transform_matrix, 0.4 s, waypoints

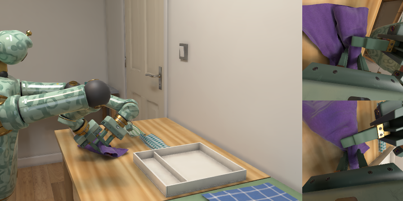R 508 -35 37, 65 10 -76, 76 0 65, 26. L 506 6 35, -73 -10 -68, -68 0 73, 25. Base. Camera 189 -1307 521, 39 90 -21, 92 -40 -1
right matrix: -0.064 0.761 0.646 0.508 0.995 -0.003 0.101 -0.035 0.079 0.649 -0.757 0.037; gripper: 0.026
left matrix: 0.073 -0.681 -0.728 0.506 -0.995 0.000 -0.100 0.006 0.068 0.732 -0.678 0.035; gripper: 0.025
base: 0.000 0.000 0.000

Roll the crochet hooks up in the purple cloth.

right matrix: -0.060 0.764 0.642 0.507 0.995 -0.009 0.103 -0.035 0.085 0.645 -0.760 0.036; gripper: 0.023
left matrix: 0.075 -0.685 -0.724 0.506 -0.995 -0.004 -0.099 0.007 0.064 0.728 -0.682 0.035; gripper: 0.023
